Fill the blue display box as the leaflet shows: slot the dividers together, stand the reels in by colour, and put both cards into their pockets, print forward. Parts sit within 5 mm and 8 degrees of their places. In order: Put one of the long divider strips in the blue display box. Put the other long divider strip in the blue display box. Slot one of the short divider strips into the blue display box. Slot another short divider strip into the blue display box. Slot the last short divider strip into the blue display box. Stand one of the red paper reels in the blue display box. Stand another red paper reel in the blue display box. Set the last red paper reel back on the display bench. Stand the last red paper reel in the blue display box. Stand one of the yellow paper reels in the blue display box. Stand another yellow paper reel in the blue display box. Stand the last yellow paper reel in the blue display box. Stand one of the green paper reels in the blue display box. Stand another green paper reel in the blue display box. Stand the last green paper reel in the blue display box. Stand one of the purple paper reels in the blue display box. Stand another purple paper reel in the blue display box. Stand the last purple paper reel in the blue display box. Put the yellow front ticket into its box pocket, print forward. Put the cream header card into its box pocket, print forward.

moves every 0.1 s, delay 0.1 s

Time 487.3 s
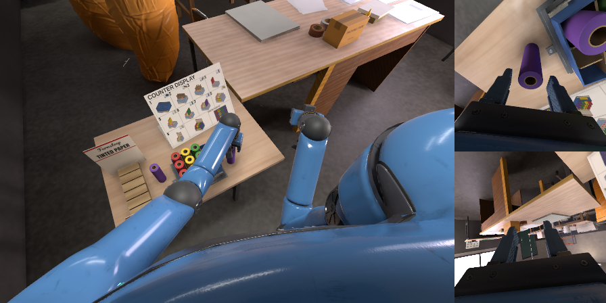C560 R573646378517560578402500521047e549655267 L507696370505599516404500527063e473627288

L500477501
L500485500
hold
hold
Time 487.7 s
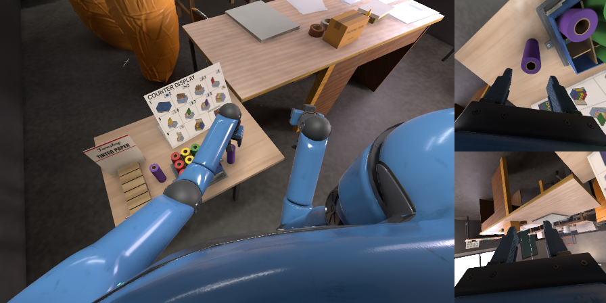C560 R573646378517560578402500521047e549655267 L507686371505599516404500527063e473627288

L500494500
L501490500
L500498500
L500507500
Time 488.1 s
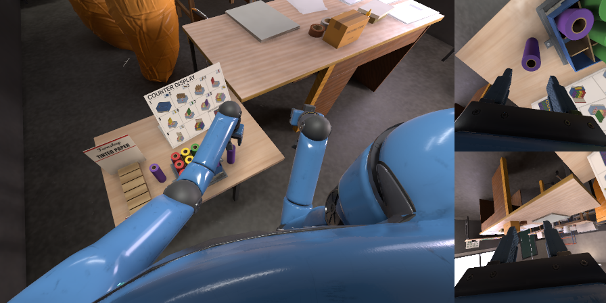C560 R573646378517560578402500521047e549655267 L507683371505599515404500527063e473626288

L500507500
hold
hold
hold
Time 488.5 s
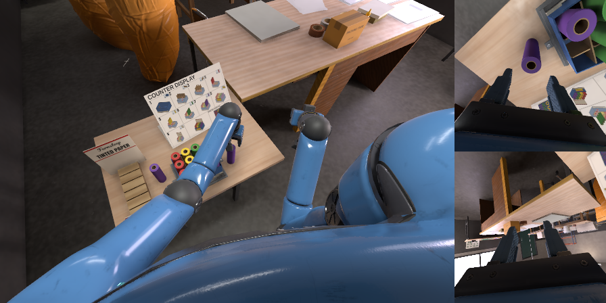C560 R573646378517560578402500521047e549655267 L507686371505599515404500527063e473626288

L500506499
L500514499
L500522500
L500527500
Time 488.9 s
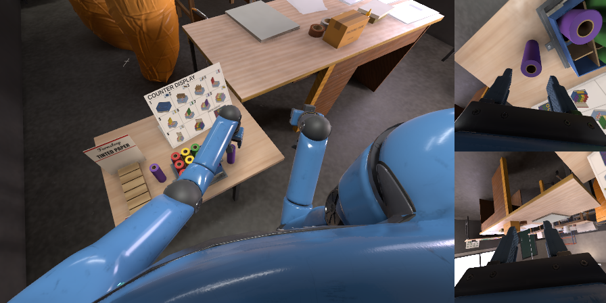C560 R573646378517560578402500521047e549655267 L507690371505599515404500527063e473626288

L500524499
L500516500
L500507500500500500500
hold
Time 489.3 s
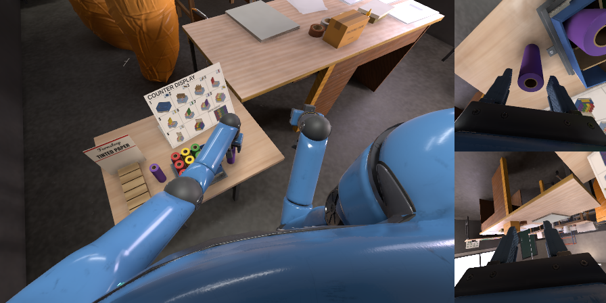C560 R573646378517560578402500521047e549655267 L507699371504599515404500527063e474625290

hold
L500500500500500500460
L500500500500500500460
L500500500500500500460
hold
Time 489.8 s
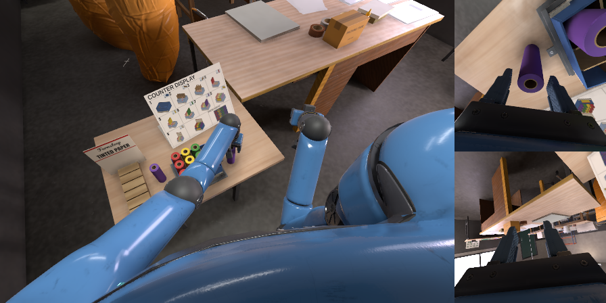C560 R573646378517560578402500521047e549655267 L507699371504599515404500527063e474624290

L500499500500500500460
L500499500500500500460
L500498500
L500492499
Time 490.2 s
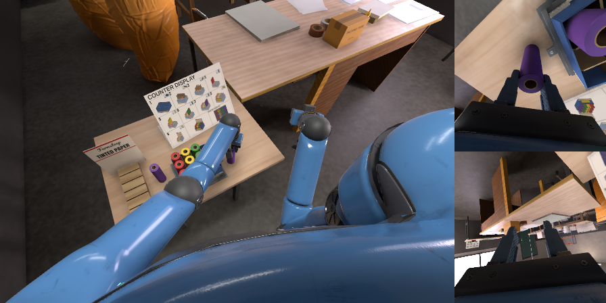C560 R573646378517560578402500521047e549655267 L507699371504599515404500527039e474624290

L500483499
L499470500
L495459501
L484457502
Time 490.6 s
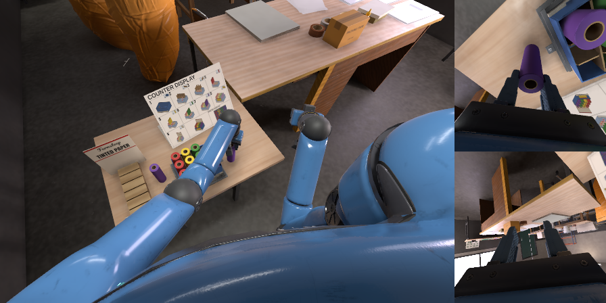C560 R573646378517560578402500521047e549655267 L507692371504599515404500527039e473626288

L472460503499500501500
L464464503
L462468501
L463480495
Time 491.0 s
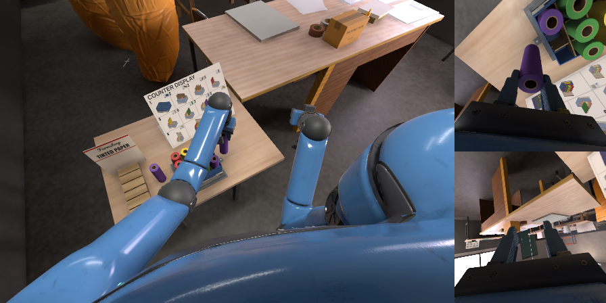C560 R573646378517560578402500521047e549655267 L497674372504599515404500527039e468628289

L467491491500500500500
L480503490
L492510492
L498508495
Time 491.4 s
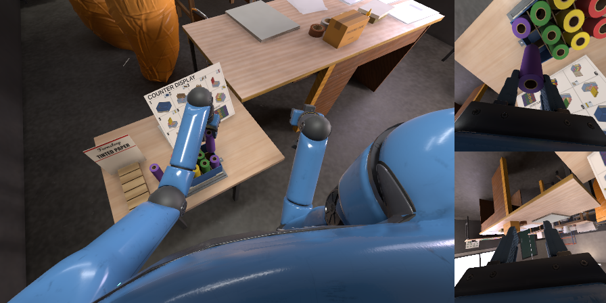C560 R573646378517560578402500521047e549655267 L484669369504599515404500527039e462633285

hold
hold
hold
L500492500
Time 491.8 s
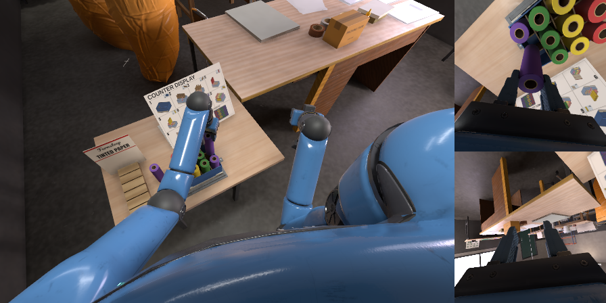C560 R573646378517560578402500521047e549655267 L483671368504599515404500527039e461634284

L500481500
L501467501501500500500
L502461505502500500500
L504484515504500500500
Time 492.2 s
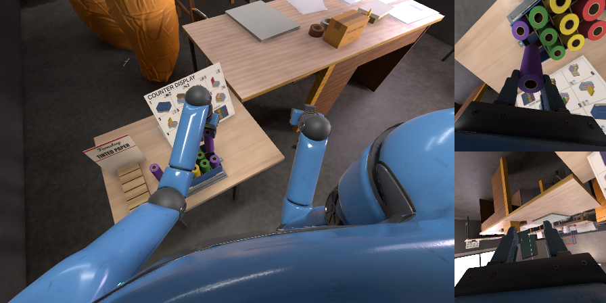C560 R573646378517560578402500521047e549655267 L483663368504599516404500527039e462632286

L506513525507500501500
L508531530508500502500
L508538531509501502500
L503541529510500503500
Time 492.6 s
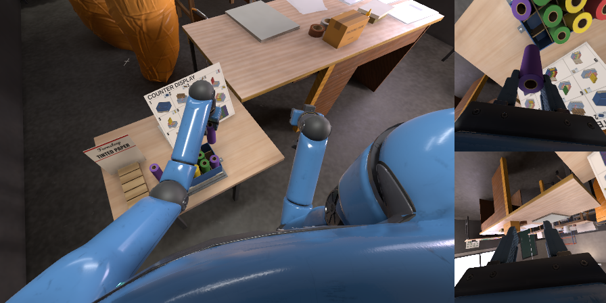C560 R573646378517560578402500521047e549655267 L485663376503597523404497527039e464629289

L499542523510499506500
L501539512508499508500
L507533500505499507500
L522518484497499501500
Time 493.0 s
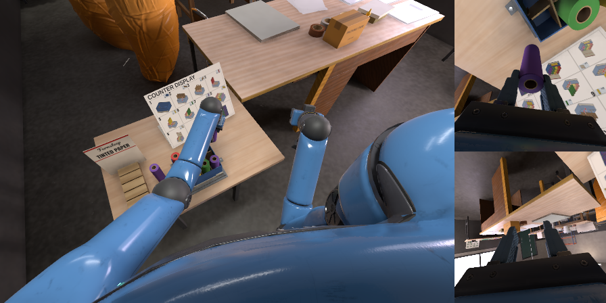C560 R573646378517560578402500521047e549655267 L487683387495593536404485525039e466627290

L537504471490499495500
L541501466487500492500
L537505466487501492500
L525510476491501494500
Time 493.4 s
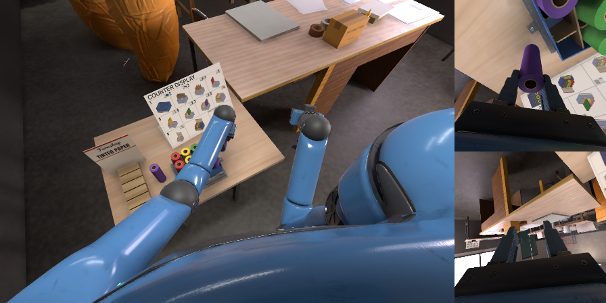C560 R573646378517560578402500521047e549655267 L500688377498597526404492526039e471627288

L511514488495501497500
L504509495
hold
hold
